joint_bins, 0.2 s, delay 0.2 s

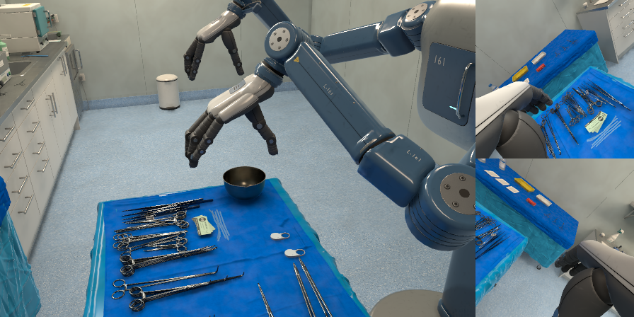R joints 47 60 -19 113 60 -95 29, 701 -452 326, 0 0 -100, 100 0 0, 136, tips 21 -15 175, 30 148 177, 6 149 178, -18 150 173, -40 147 146. L joints 64 24 -53 108 40 -100 53, 753 32 249, 0 0 -100, -99 12 0, 136, tips 21 28 168, 30 -158 172, 6 -158 173, -18 -159 167, -40 -153 142. Torso joints 464. Camera 927 897 655, -19 -88 -43, -97 22 -3

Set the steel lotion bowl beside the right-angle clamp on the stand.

128 128 128 128 128 128 128 255 128 128 128 128 128 128 128 128 128 128 128 128 128 128 128 125 116 120 127 120 129 132 255 128 126 129 128 129 129 128 128 128 128 128 128 128 128 128 128
